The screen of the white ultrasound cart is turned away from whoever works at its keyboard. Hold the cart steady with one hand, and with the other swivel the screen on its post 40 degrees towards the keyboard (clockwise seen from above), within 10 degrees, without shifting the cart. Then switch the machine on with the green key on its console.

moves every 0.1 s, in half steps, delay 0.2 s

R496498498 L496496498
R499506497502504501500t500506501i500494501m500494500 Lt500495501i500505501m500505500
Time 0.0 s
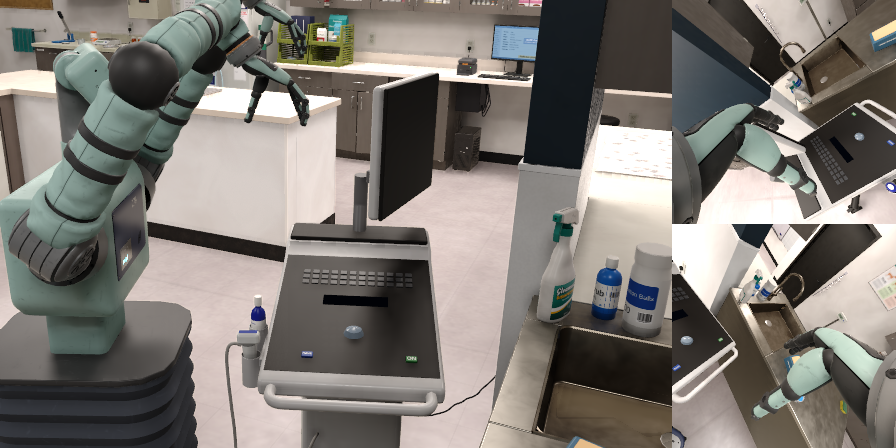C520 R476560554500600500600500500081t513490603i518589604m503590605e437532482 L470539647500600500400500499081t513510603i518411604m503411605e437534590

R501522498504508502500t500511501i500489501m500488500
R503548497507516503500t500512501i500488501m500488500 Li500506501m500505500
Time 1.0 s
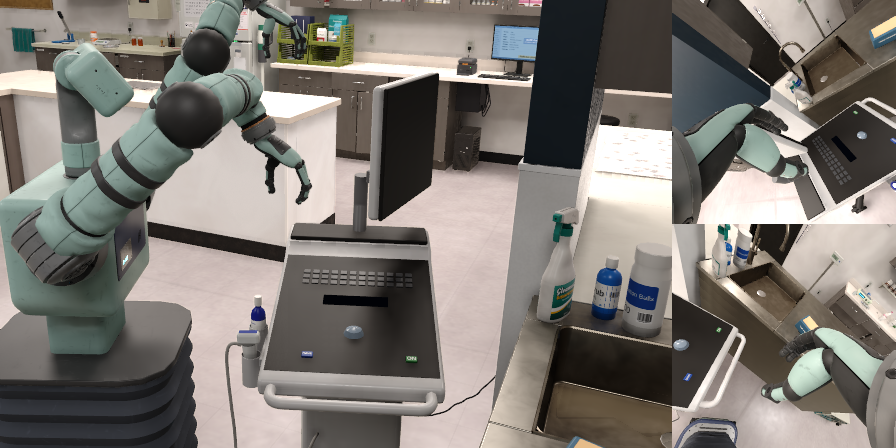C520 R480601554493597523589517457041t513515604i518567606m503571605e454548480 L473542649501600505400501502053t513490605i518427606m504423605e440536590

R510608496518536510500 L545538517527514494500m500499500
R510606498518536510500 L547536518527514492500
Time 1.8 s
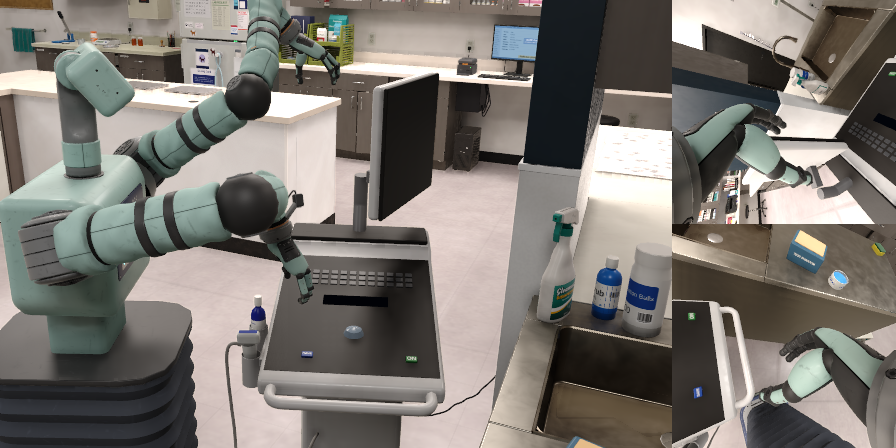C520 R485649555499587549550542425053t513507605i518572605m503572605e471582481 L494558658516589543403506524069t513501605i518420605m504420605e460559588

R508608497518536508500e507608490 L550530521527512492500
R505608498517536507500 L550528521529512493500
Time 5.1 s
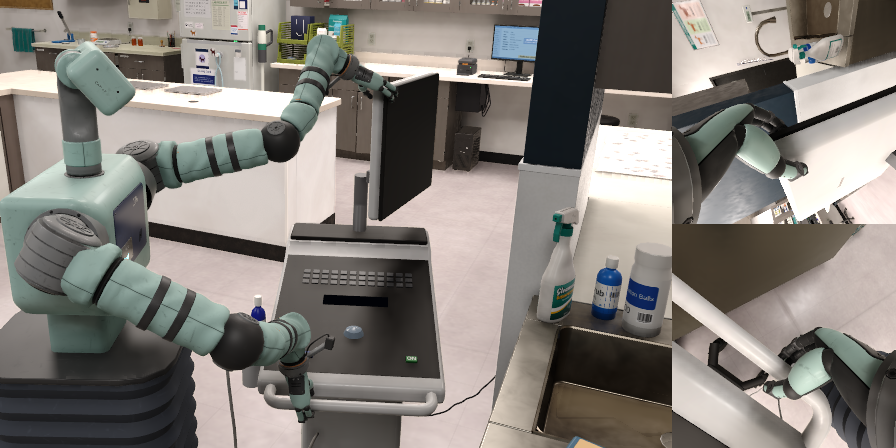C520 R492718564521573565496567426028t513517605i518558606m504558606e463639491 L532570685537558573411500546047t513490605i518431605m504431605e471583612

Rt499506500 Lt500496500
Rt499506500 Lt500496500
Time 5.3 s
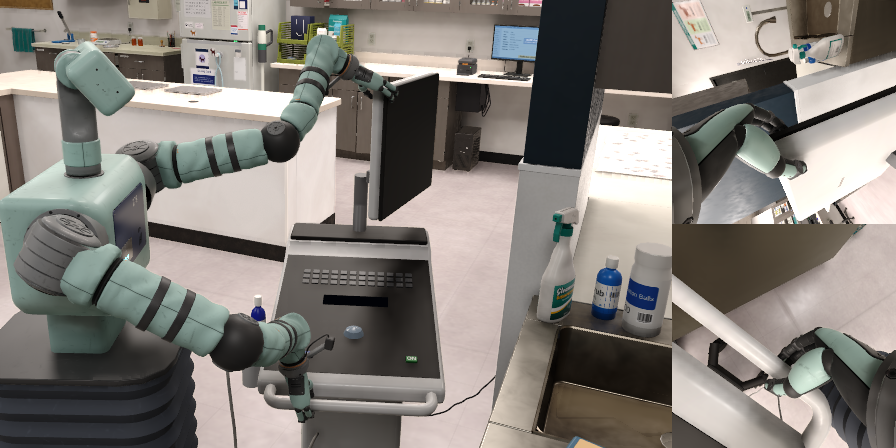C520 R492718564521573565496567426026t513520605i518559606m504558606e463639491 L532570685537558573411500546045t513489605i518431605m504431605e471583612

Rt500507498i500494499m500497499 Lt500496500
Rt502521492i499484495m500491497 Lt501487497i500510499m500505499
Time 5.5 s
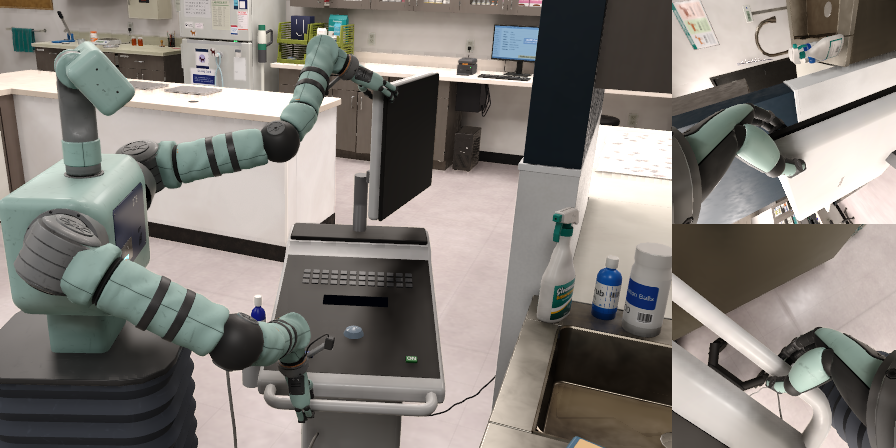C520 R492718564521573565496567426022t513524605i518559606m503559606e463638491 L532570685537558573411500546043t513485605i518430605m504430605e471583612

Rt504533484i499476491m500487495 Lt502473492i499520497m500511498
Rt505536480i499473489m500486494 Lt504463485i499527494m500515497
Rt505536480m501486494
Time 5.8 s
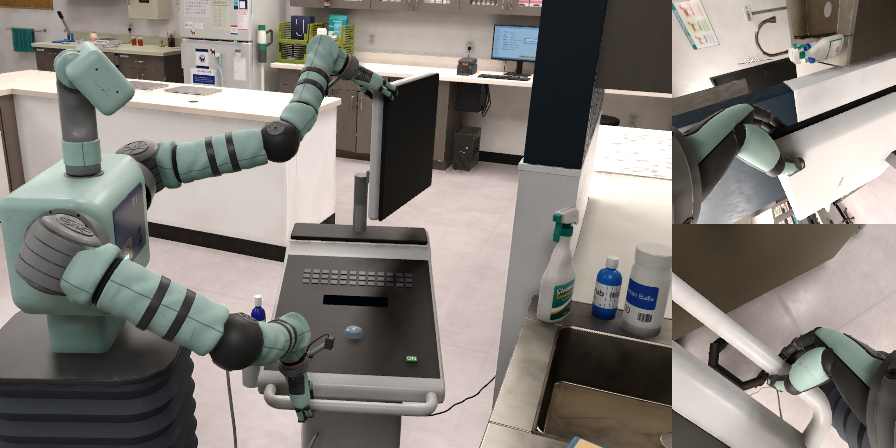C520 R492718564521573565496567426019t513526604i517558605m503558605e463639491 L532570685537558573411500546039t513484604i517432605m504432605e471583612

Lt504462484i500528493m500515496
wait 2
L498496495
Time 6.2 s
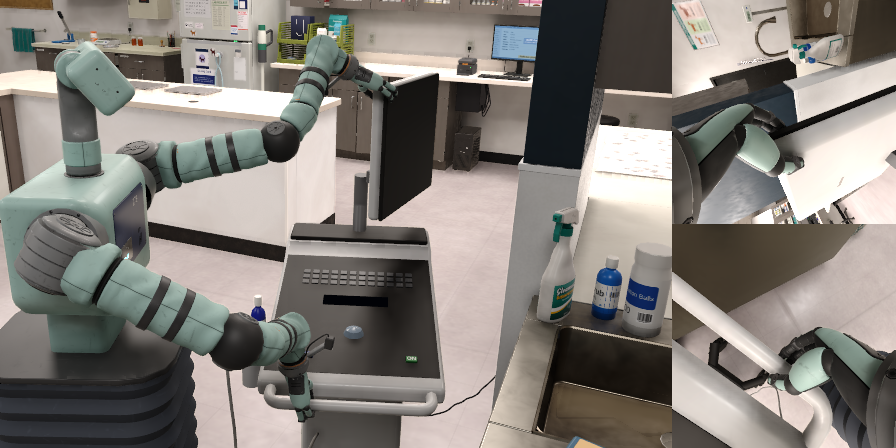C520 R492718564521573565496567426019t513526604i519557605m504558605e463639491 L532570685537558573411500546038t513483605i519433605m503432605e471583612

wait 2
L487496495500504500500
L476496494500510500500
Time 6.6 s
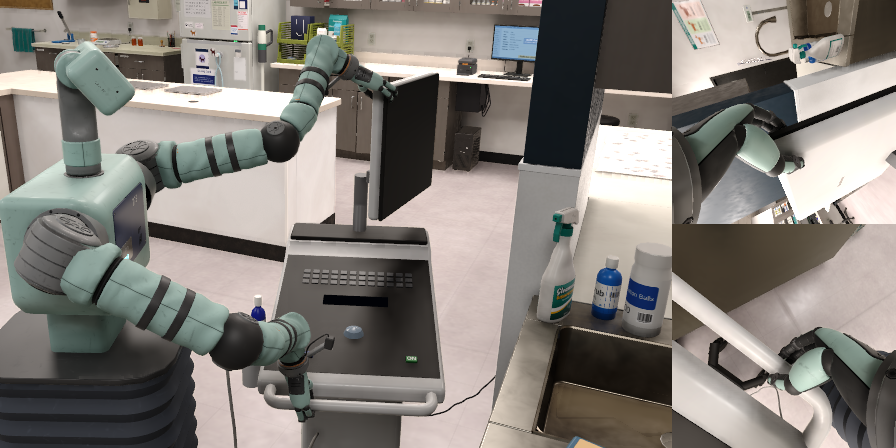C520 R492718564521573565496567426019t513526604i519557605m504558605e463639491 L532570685537558573411500546038t513483605i519433605m503432605e471583612

L457494493500518500500
L440494494500524500500
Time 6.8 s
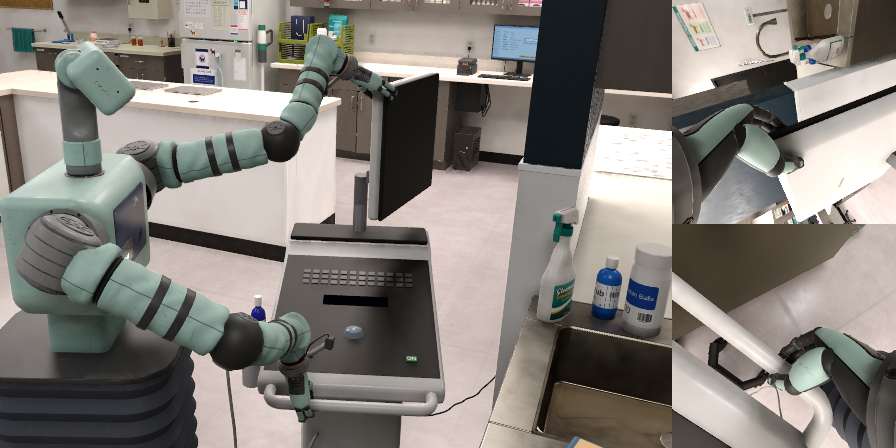C520 R492718564521573565495567426018t513526604i519557605m504558605e463639491 L531570685540558571413500549038t513482604i518432606m503432605e471582612

L430494496502528501500
R499496497501500498500 L429494498502530501500
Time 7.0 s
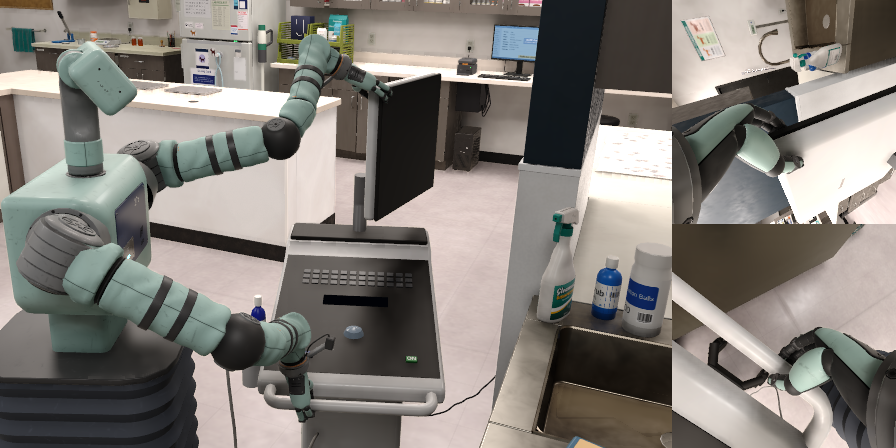C520 R492718564521573565495567426019t513526604i519557605m504557605e463639491 L526570685546558567417500556038t513482604i518432606m503431605e471580611

L428496502500532500500
L428496506499532502500
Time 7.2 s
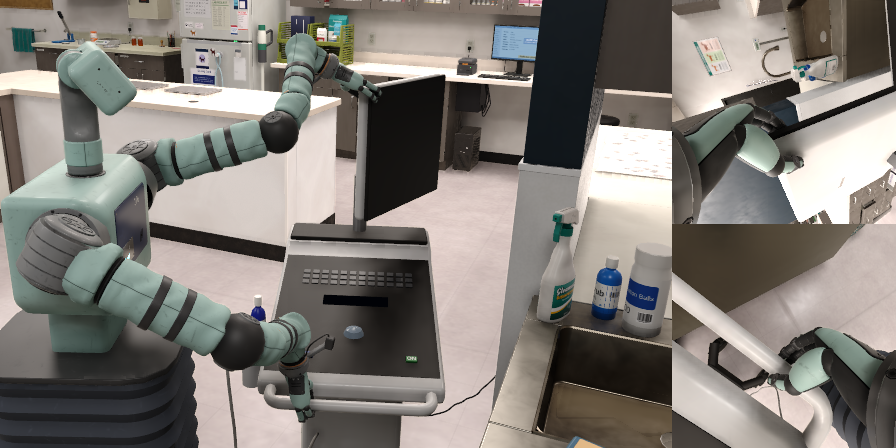C520 R492718564521573565495567426018t513526604i519557605m504557605e463639491 L519570685553557562424500565038t513482604i518432606m503431605e469575611

L431494510499530502500
L432494512500530500500
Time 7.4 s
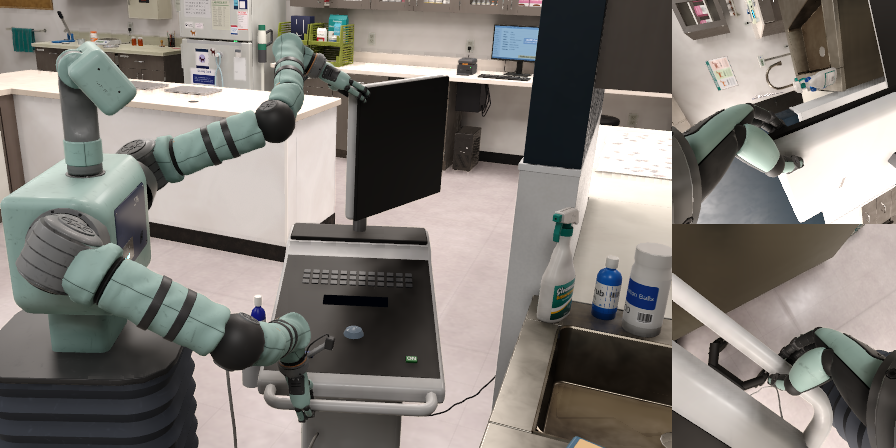C520 R492718564521573565495567426018t513526604i519557605m504558605e463639491 L512570686560557555432500574038t512482604i518432606m503431605e467569614

L430494516502532501500
L430494520501532503500
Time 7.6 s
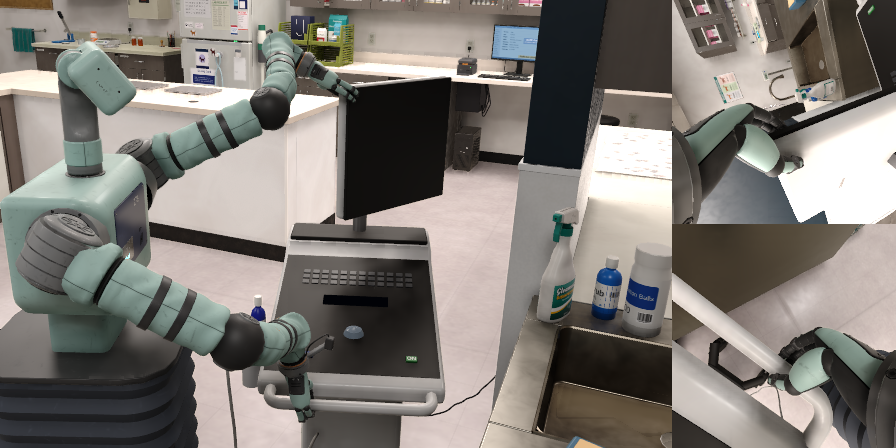C520 R492718564521573565495567426018t513526604i519557605m504557605e463639491 L506570688566557548441501581038t512482604i518432606m503431605e463563618

L438494519499528502500
L446496518500524500500
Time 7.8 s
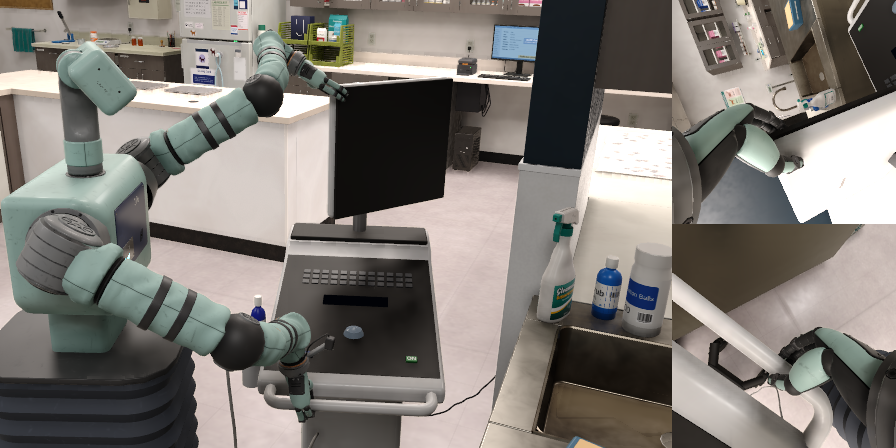C520 R492718564521573565495567426018t513526604i519557605m504557605e463639491 L502570689570557542448500586038t513482604i518432606m503431605e461560620

L460496513502518501500e462474538
L472494505502510501500e472482525
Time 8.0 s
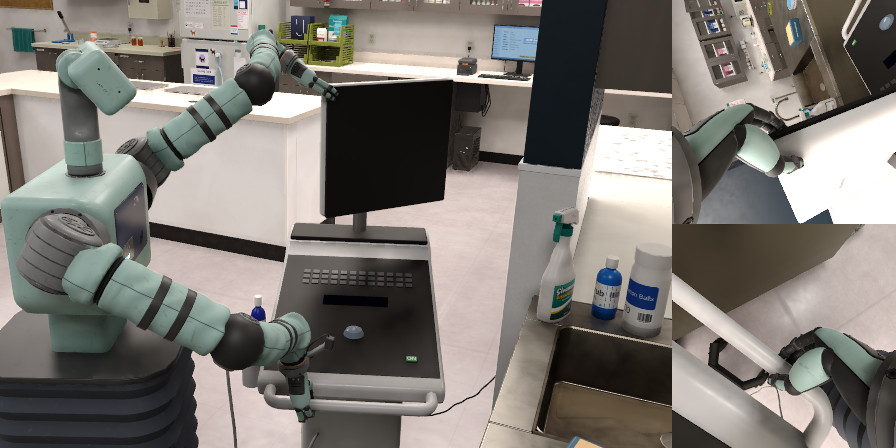C520 R492718564521573565495567426018t513526604i519557605m504558605e463639491 L496570692575557533459501591038t512483604i518432606m503431605e454553629

L480494500500506500500
Rt506536480m500486495
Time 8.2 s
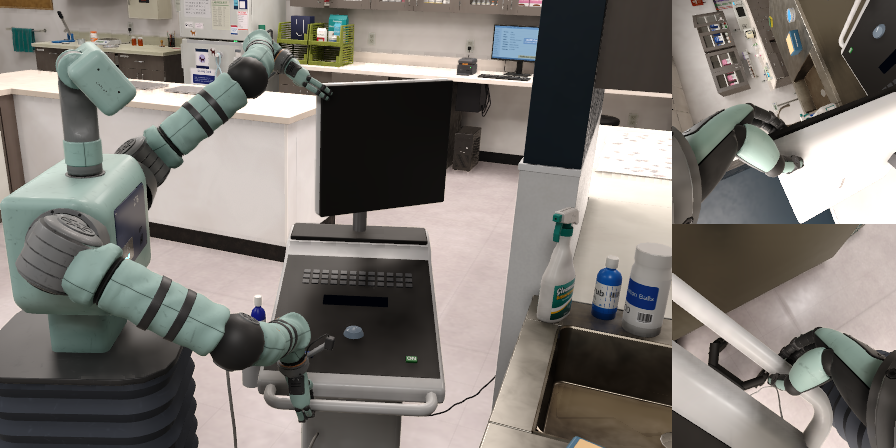C520 R492718564521573565495567426018t513526604i519557605m504557605e463639491 L494570693576557531462500593038t512483604i518432606m503432605e451551631

hold
hold
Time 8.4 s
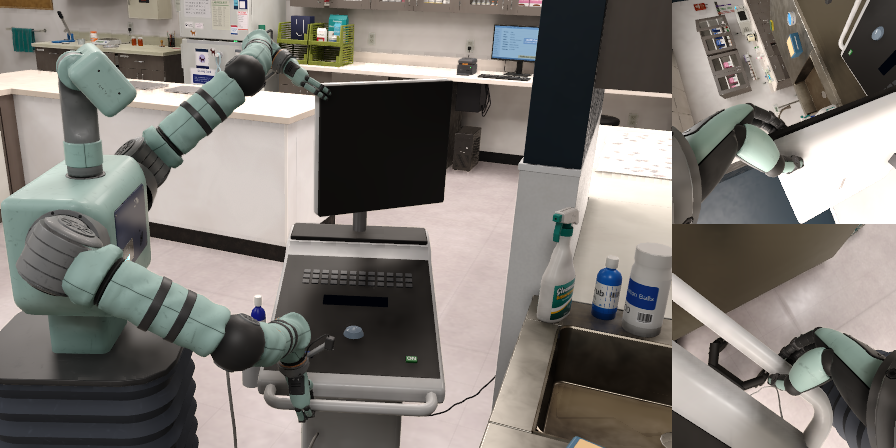C520 R492718564521573565495567426018t513526604i519557605m504557605e463639491 L493570694576557530463501593038t512483604i518432606m503432605e450551631

R498494495t503520493i499486496m500493498 L487496495t502480495i499515498m501508499
Rt499500500i500499500m501500500 L485496494t500501500i500501500m500501500
R498492495t500499500i500501500m500501500 L483494493i500499500m500499500
R496490494t500499500i500502500m500502500 L483494493t501501500i501499500m500499500e494492499
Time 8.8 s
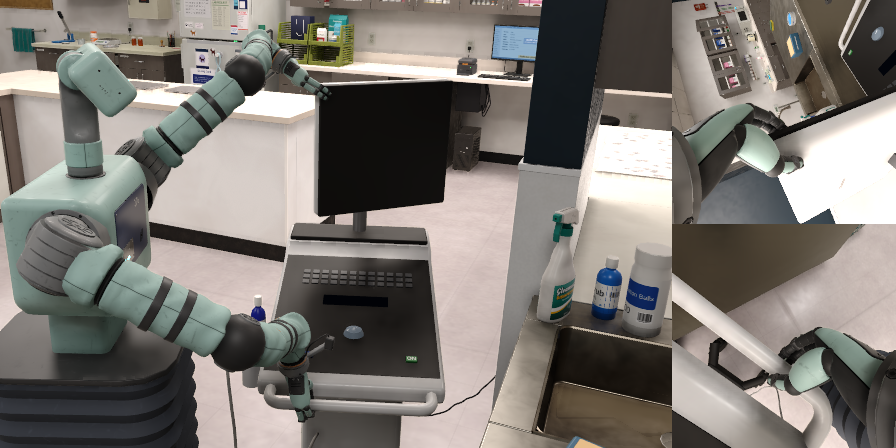C520 R492718564521573565495567426020t513525605i518558606m504558605e463639491 L493570693576557530463501593040t512484605i517431606m503431606e450550631

R496490494t500499499m500502499 L485494494t501501500i501498500m500498500e494492499
R495488491t500498499i500502499m500502499 L485496494t501502500i500498500m500498500e496496498
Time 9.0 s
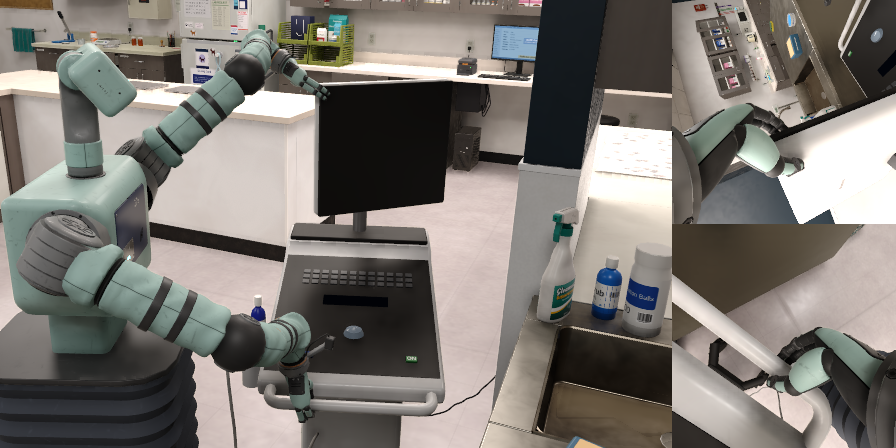C520 R492717564521573565496567426024t513523605i518560606m504560606e463638490 L492570693576557530463500593043t512485605i518430606m503430606e449549631

R492480483t500490500i500508500m500508500 L476496490t500510499i500492499m500492499e492488492
R492470473t500485500i500513500m500513500 L465498481t500515499i500487499m500488499e486478483
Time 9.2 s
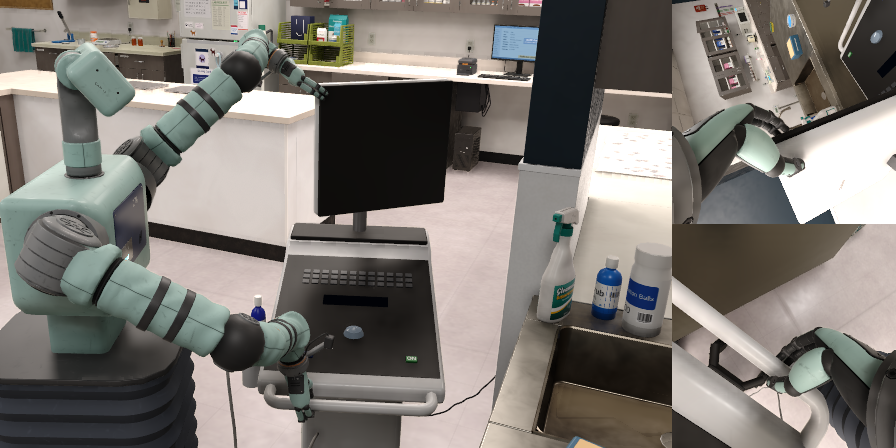C520 R492716563521573565496567426025t512523604i518560605m504561605e464638489 L490570693576557530463500593045t513486605i518428606m503428606e449548631

R489454459t500486500i499511500m500512500 L451502457t500514500i500489500m501489500e482464460
R488442447i499505500m500506500 L447510430i500495500m501495500e484462436
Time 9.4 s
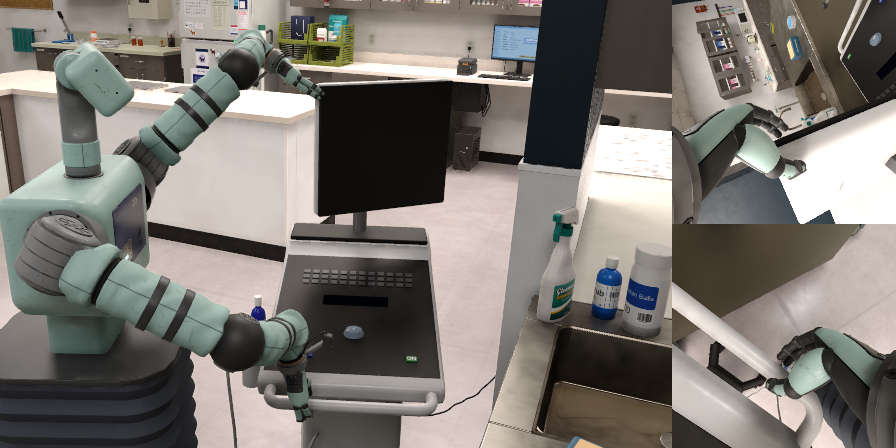C520 R491713560521573565496567426040t512515604i519567606m504568605e465636486 L487570691576557530463500593060t512494604i518421605m503422605e447546629

R489436439m499500500 L482524410i500501500m501500500e510484421
R494438439 L528540403i500504500m500503500e537516414
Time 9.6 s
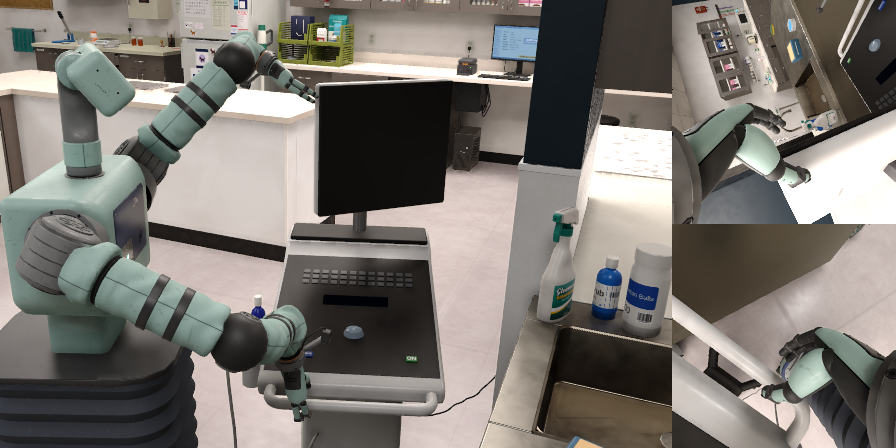C520 R490707555521573565496567426052t512508604i518573605m504574605e466632479 L481571684577557530463501593073t512501604i518416605m503416606e445541622

R501442446m500499500 L560554415498498506500
R504454454 L575566430492498508500
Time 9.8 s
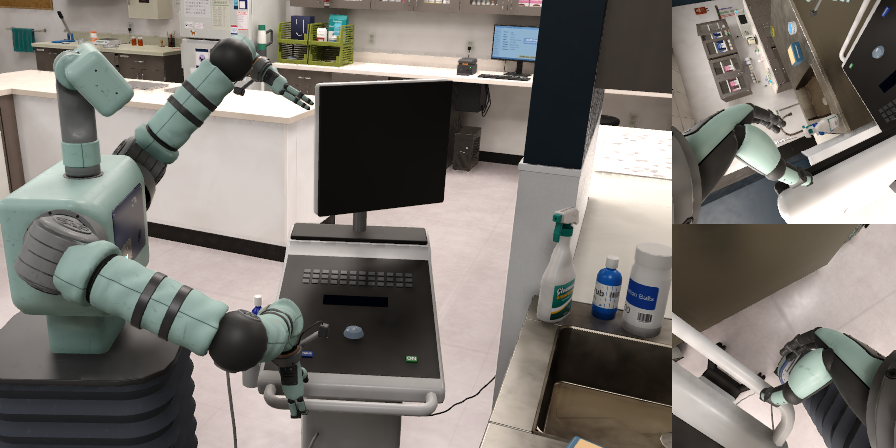C520 R489700548522573565496567426053t512507604i518573606m503573605e467627471 L484576674577557530463500593072t513502604i518418605m504418605e449542612

R506466470 L579570442487496510500
R503478484 L576570450482492512500
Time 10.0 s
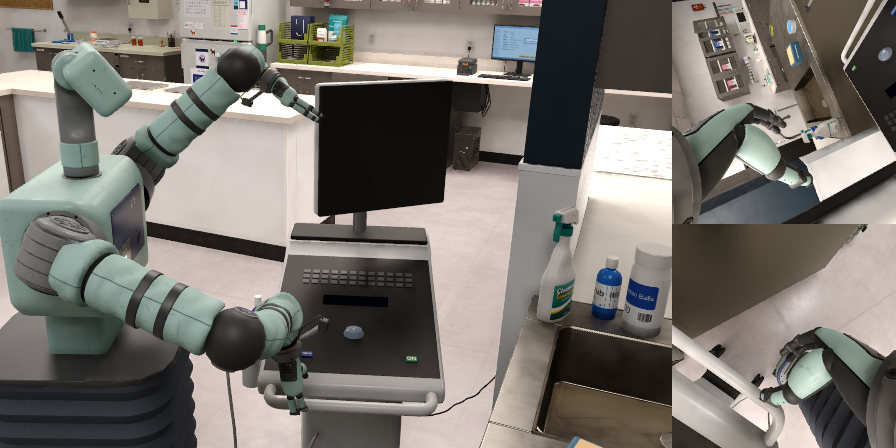C520 R490695543521573565496567426053t512507604i518573606m503572605e467622466 L492583665575560530462501592071t513502604i518420605m504419606e455548604

R499488493 L572572453480490511500
L574572453480492511500
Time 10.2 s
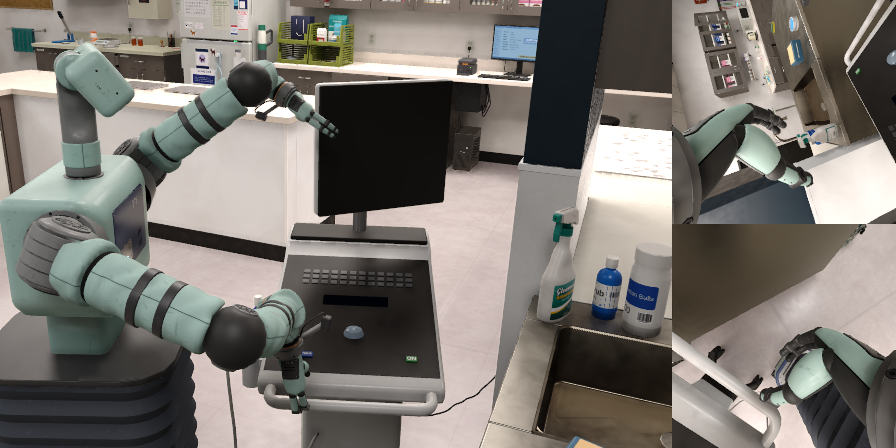C520 R491693541521573565496567426053t512506604i518573606m504572605e467621464 L502592660571565528459505591070t513502604i518420605m503419606e459554599

L573572451482492512500
L572574448482490512500
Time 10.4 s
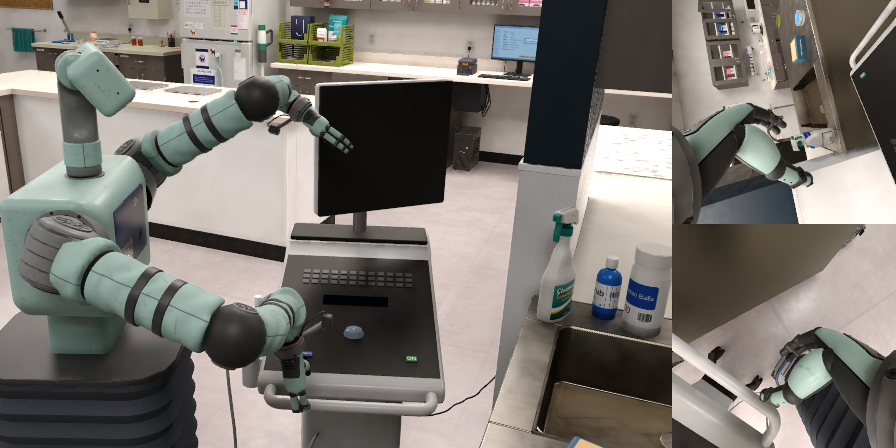C520 R491693541521573565496567426053t512506604i518573606m504572605e467620464 L510600655567570525456510589070t513502604i518420605m503419606e463561595

L571578445482490512500
L566580441482492512500
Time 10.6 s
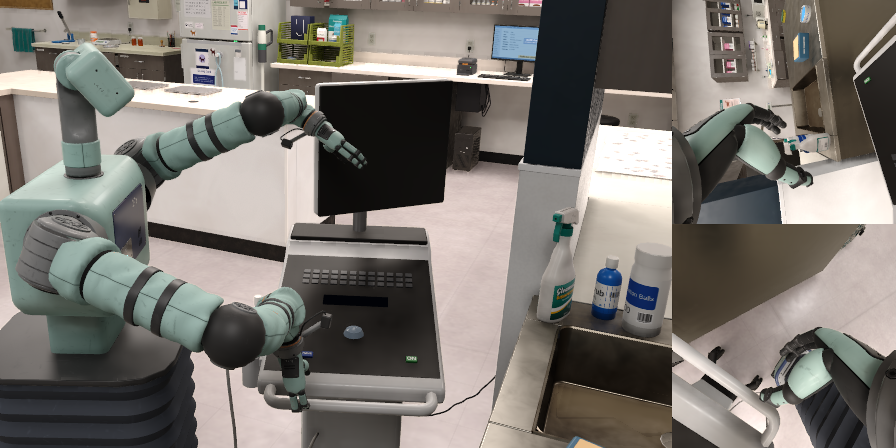C520 R490693540521573565496567426053t512506604i518573606m504572605e467620464 L516607651563574523453513587070t513502604i518420605m503419606e464565594

L559582438480492511500
L553582436480490511500
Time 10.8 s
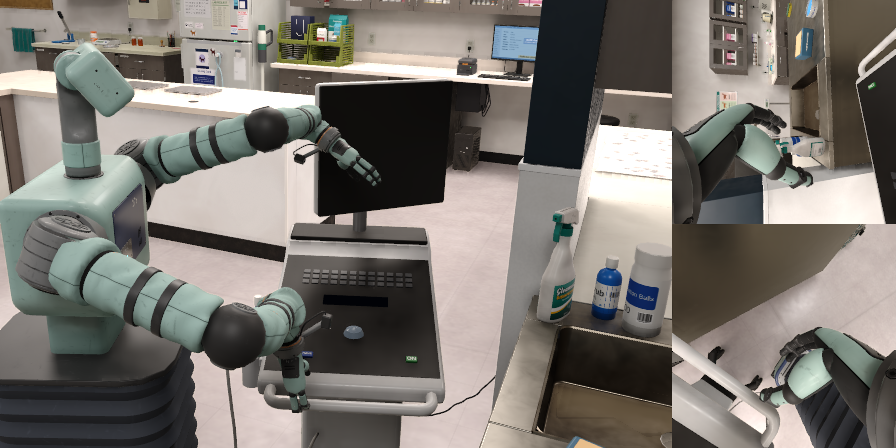C520 R491693540521573565496567426053t512506604i518573606m504572605e467620464 L525619643558579519448517584070t513502604i518420605m503419606e468575588

L546582433482490512500
L541582430482490512500e500538478
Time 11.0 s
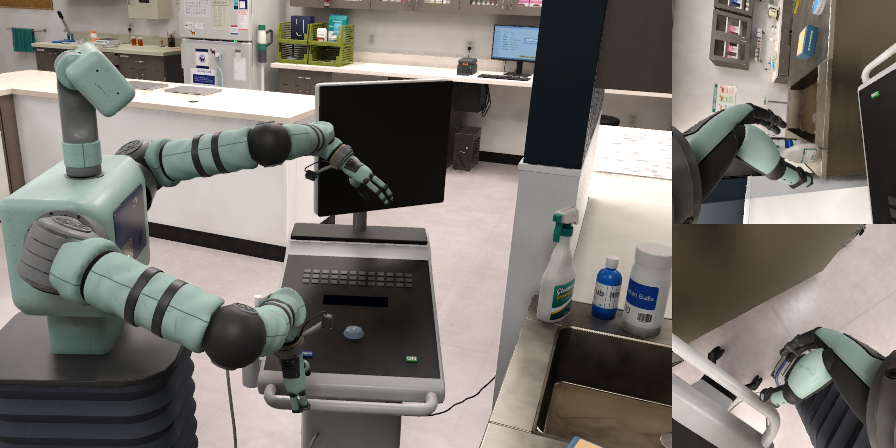C520 R491693540521573565496567426053t512506604i518573606m504572605e467620464 L532629636553583515444521580070t513502604i518420605m503419606e469582585

L537584429480492511500e499516491
L532582425480492511500e501508498
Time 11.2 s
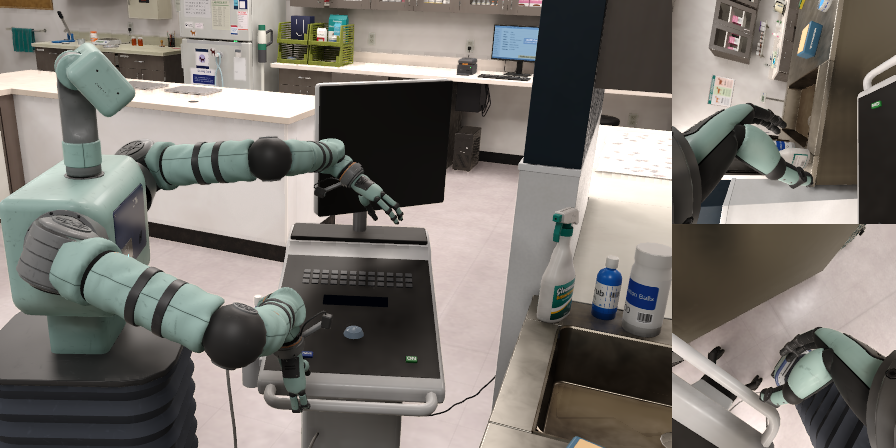C520 R491693540521573565496567426053t512506604i518573606m504572605e467620464 L535636630549586512441523577070t513502604i518420605m503419606e469586583

R498496499 L528582423482490512500e500510496
L526584424482490512500e504522502
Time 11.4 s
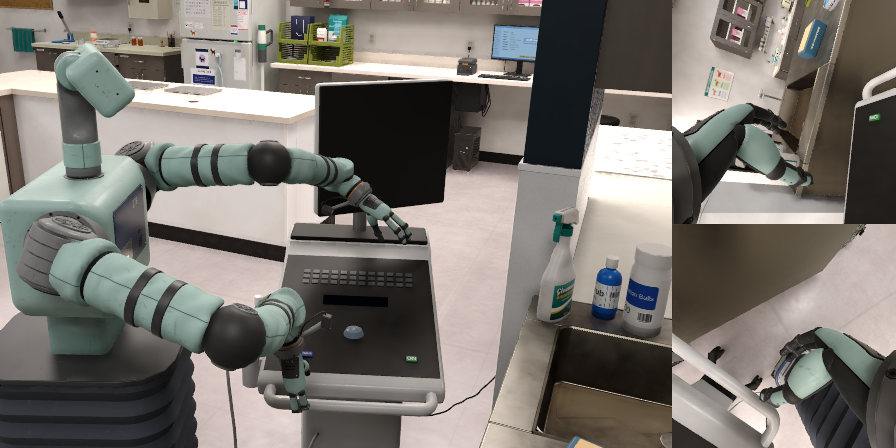C520 R491693540521573565496567426053t512506604i518573606m504572605e467620464 L540648620544590506436527572070t513502604i518420605m503419606e469588582

L525584426482492512500e506532507
L523588430480492511500
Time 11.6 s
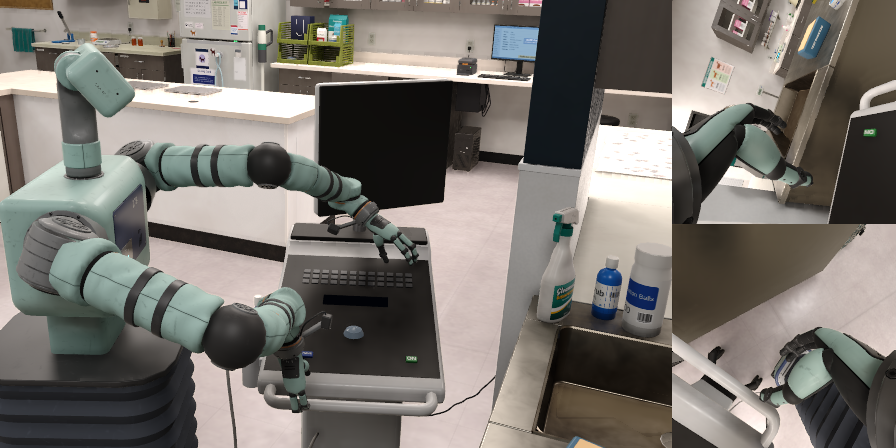C520 R491693540521573565496567426053t512506604i518573606m504572605e467620463 L543658611539592501432528568070t513502604i518420605m503419606e469590581

L523590436480490511500
L520594443482490512500
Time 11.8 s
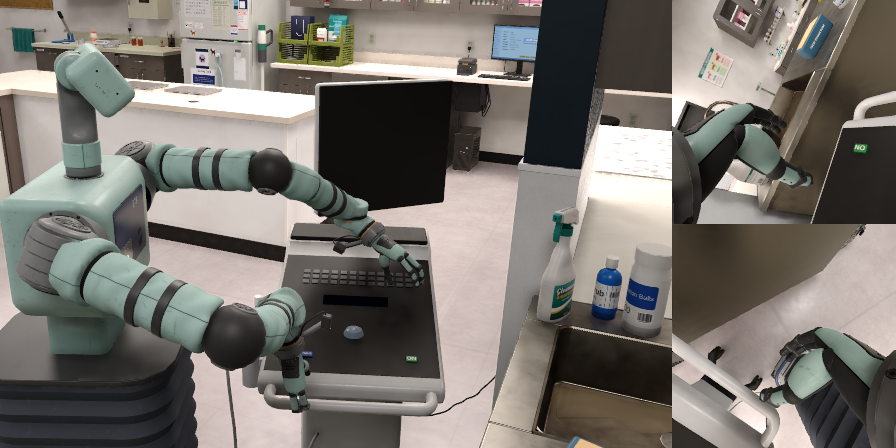C520 R491693540521573565496567426053t512506604i518573606m504572605e467620463 L545666605536593497430529565070t513502604i518420605m503419606e469592582

L513594460483492510500
L508588477483492508500
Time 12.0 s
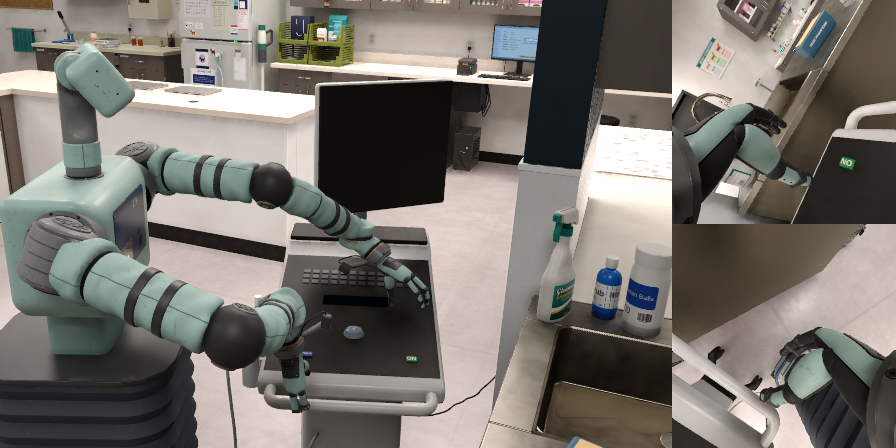C520 R491693540521573565496567426053t512506604i518573606m504572605e467620463 L548680597530595491425530559070t513502604i518420605m503419606e470604583

L503566493489494506500
L499538502492496503500
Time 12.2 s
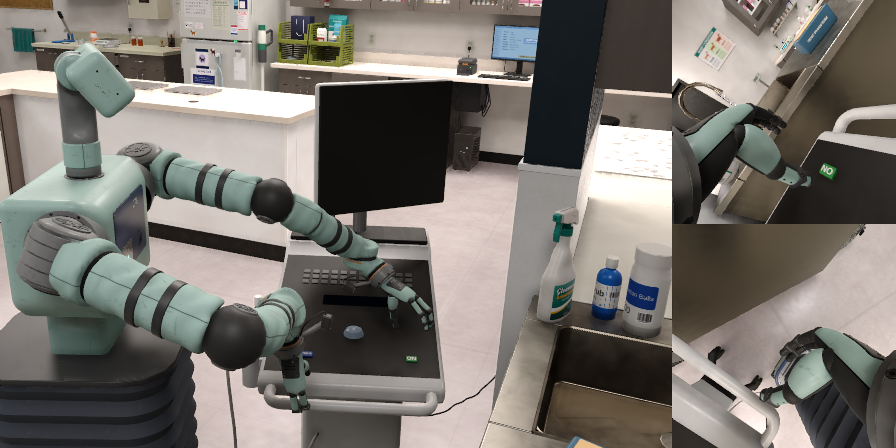C520 R491693540521573565496567426053t512506604i518573606m504572605e467620463 L549690593527595485422530555070t513502604i518420605m503419606e470612586

L497514503
L497500501
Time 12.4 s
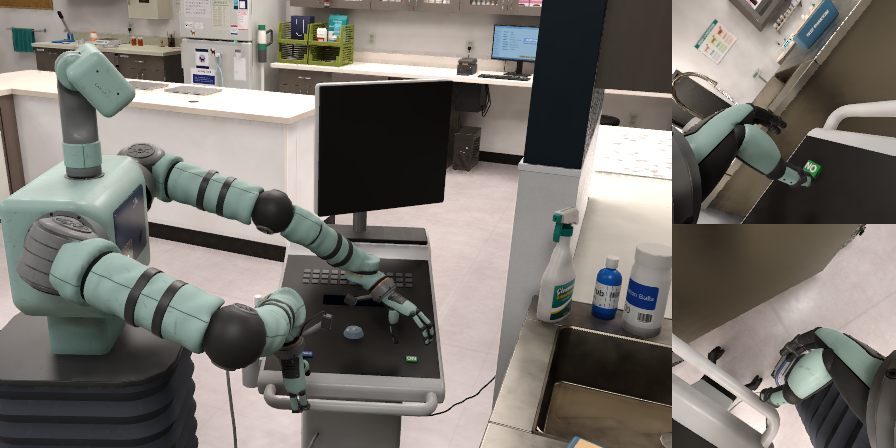C520 R491693540521573565496567426053t512506604i518573606m504572605e467620463 L549695593525595483421530553070t513502604i518420605m503419606e469617589

L498496499
hold
